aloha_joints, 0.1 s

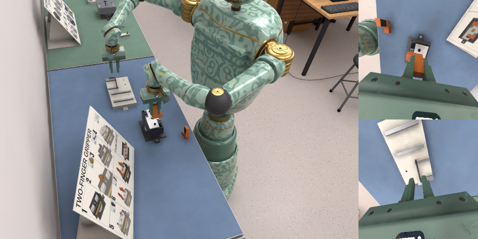R joints 92 79 -107 111 -122 85 -58, 382 -415 118, 1 0 -100, 92 -39 1, 20. L joints 88 8 -95 93 115 -102 9, 410 -28 150, 0 1 -100, 95 -33 0, 19. Torso joints 398. Base. Camera 948 716 1040, -47 -52 -71, -78 62 7
[1.534, 0.131, -1.660, 1.616, 2.007, -1.788, 0.149, 0.18, 1.613, 1.377, -1.867, 1.943, -2.137, 1.490, -1.014, 0.18, 0.398, 0.000, 0.000, 0.000]

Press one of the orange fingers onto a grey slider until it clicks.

[1.534, 0.136, -1.660, 1.618, 2.007, -1.788, 0.147, 0.00, 1.613, 1.377, -1.867, 1.943, -2.137, 1.490, -1.014, 0.18, 0.398, 0.000, 0.000, 0.000]
